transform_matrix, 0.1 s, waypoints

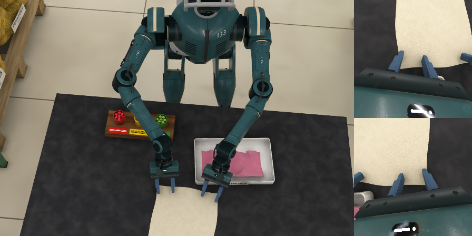R 708 -178 17, 55 4 -83, 6 -100 0, 48. L 738 -1 17, 60 -28 -75, -42 -91 0, 48. Base. Camera 1416 -161 1812, -50 2 -87, 2 100 1
right matrix: 0.830 0.064 0.554 0.708 0.052 -0.998 0.037 -0.178 0.555 -0.002 -0.832 0.017; gripper: 0.048
left matrix: 0.684 -0.421 0.596 0.738 -0.318 -0.907 -0.276 -0.001 0.657 0.000 -0.754 0.017; gripper: 0.048
base: 0.000 0.000 0.000

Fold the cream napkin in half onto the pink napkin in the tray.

right matrix: 0.832 0.064 0.552 0.708 0.053 -0.998 0.036 -0.174 0.553 -0.001 -0.833 0.013
left matrix: 0.685 -0.421 0.595 0.738 -0.318 -0.907 -0.276 -0.003 0.655 0.000 -0.755 0.011
base: 0.000 0.001 0.000
